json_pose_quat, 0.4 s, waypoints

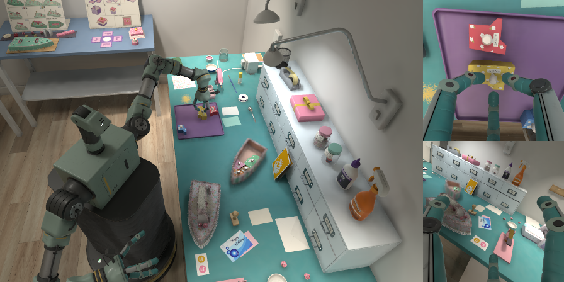R 401 -215 275, 57 82 -7, 81 -58 -12, 142, tips 0 -82 147, 71 41 147, -71 41 147. L 117 727 66, 0 0 -100, 93 -36 0, 32, tips 0 24 147, 21 -12 146, -21 -12 147. Base. Camera 717 -454 1304, -26 59 -76, 90 44 3
{"right": {"position": [0.401, -0.215, 0.275], "rotation": [0.350, -0.669, -0.298, -0.585], "gripper": 0.142, "thumb": [0.000, -0.082, 0.147], "index": [0.071, 0.041, 0.147], "middle": [-0.071, 0.041, 0.147]}, "left": {"position": [0.117, 0.727, 0.066], "rotation": [0.001, -0.824, -0.566, -0.002], "gripper": 0.032, "thumb": [0.000, 0.024, 0.147], "index": [0.021, -0.012, 0.146], "middle": [-0.021, -0.012, 0.147]}, "base": [0.000, 0.000, 0.000]}

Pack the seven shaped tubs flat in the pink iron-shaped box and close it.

{"right": {"position": [0.400, -0.216, 0.275], "rotation": [0.350, -0.668, -0.298, -0.585]}, "left": {"position": [0.117, 0.728, 0.052], "rotation": [-0.002, -0.824, -0.566, 0.001], "middle": [-0.020, -0.012, 0.147]}}
